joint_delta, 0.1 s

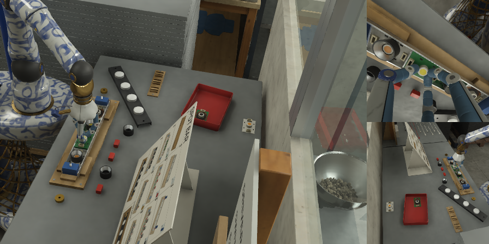R joints 87 10 49 116 -9 57 -123, 332 -248 51, 0 -1 -100, 1 100 -1, 12, tips 0 -29 146, 7 4 146, -6 3 146. Torso joints 409. Base. Camera 653 -1353 1110, 0 76 -65, 99 8 10

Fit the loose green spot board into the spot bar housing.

R497504498504496493504488t500508497i494493496m508494495 B500500500
